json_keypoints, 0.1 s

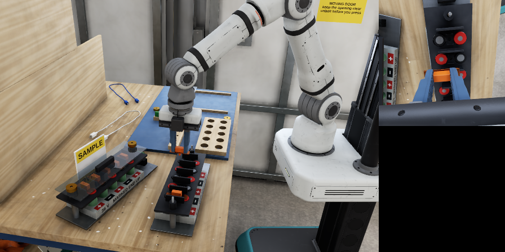R 541 221 148, 0 0 -100, -98 22 0, 25. Camera 550 1066 667, -4 -88 -47, -100 3 2
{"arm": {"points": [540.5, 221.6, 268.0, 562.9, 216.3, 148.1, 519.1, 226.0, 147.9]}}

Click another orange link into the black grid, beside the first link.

{"arm": {"points": [540.0, 271.4, 268.4, 550.3, 269.4, 148.5, 530.6, 273.8, 148.4]}}
